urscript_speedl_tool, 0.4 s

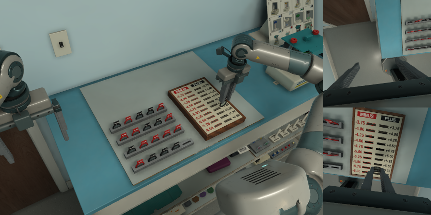R 308 785 774, 0 100 -1, 86 1 52, 23. L -291 590 385, 0 100 0, 85 0 53, 128. Base. Camera 917, 4 74 67, 100 -5 0

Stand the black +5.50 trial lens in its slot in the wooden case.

speedl(in_tool([0.001, -0.001, 0.016, 0.00, 0.00, 0.00]), a=5) # right
rq_move(255) # right
speedl(in_tool([0.000, 0.000, 0.000, 0.00, 0.00, 0.00]), a=5) # left
rq_move(0) # left
set_base([0.000, 0.000, 0.000])
